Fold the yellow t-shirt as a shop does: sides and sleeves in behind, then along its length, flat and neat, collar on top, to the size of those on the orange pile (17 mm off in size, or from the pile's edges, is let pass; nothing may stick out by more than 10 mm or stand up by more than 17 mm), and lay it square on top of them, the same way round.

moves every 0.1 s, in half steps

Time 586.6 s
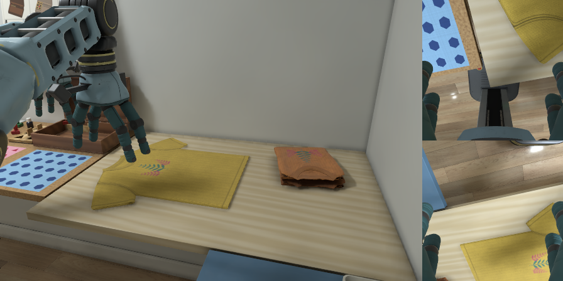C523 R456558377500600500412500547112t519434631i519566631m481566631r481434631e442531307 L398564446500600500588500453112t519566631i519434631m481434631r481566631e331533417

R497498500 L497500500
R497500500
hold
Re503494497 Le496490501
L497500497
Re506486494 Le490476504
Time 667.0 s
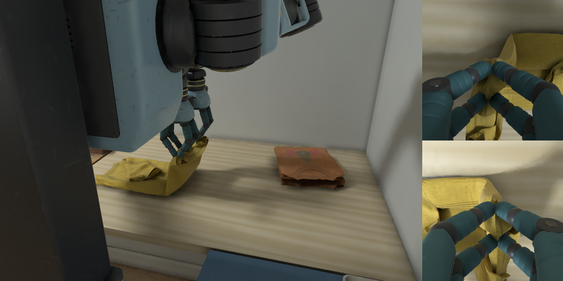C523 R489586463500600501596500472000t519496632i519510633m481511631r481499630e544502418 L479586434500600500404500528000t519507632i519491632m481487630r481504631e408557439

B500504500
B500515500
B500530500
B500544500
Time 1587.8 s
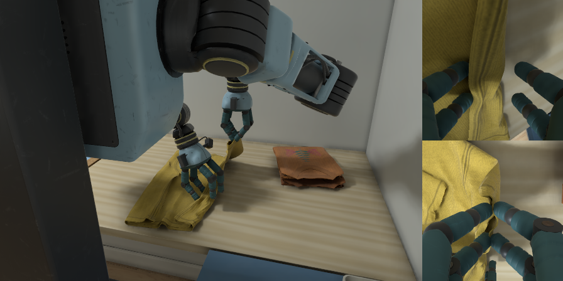C523 R519587462500600500595500470000t518493632i519508632m481504631r481493633e556537396 L498613424536590476575457450041t519529631i519471631m481471631r481529631e403549441

L509498492
hold
L501500496
hold
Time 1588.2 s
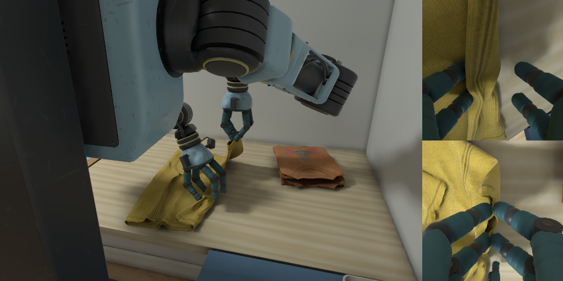C523 R519587462500600500595500470000t518493632i519508632m481504631r481493633e556537396 L499613423536590476575457450042t519529631i519471631m481471631r481529631e404549441

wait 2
L500498497500504500500
L500498497501508499500
L501498496501510499500
L500498494503512497500
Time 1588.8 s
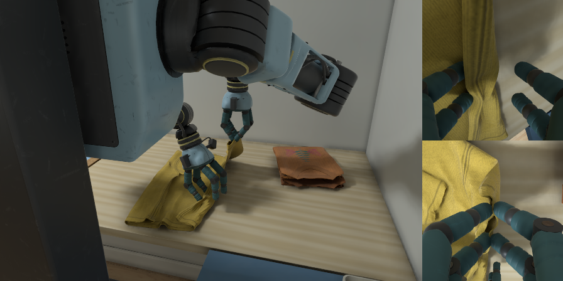C523 R519587462500600500595500470000t518493632i519508632m481504631r481493633e556537396 L500613422536590475573457447042t519529631i519471631m481471631r481529631e405549441

L501498493503516497500
L501498493504518496500
L500498494509516492500
L497498494514510489500
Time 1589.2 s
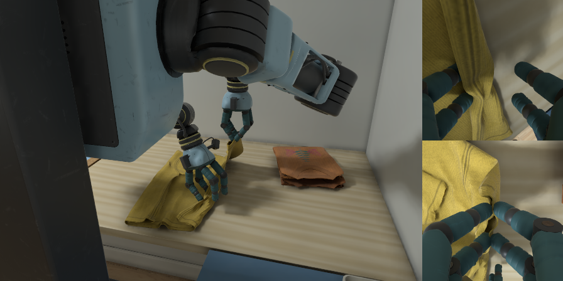C523 R519587462500600500595500470000t518493632i519508632m481504631r481493633e556537396 L500612421535590474567456440042t519529631i519471631m481471631r481529631e406548441

L496496493517508486500
L494496491519506485500
L494496491517504483500
L496496493516504485500
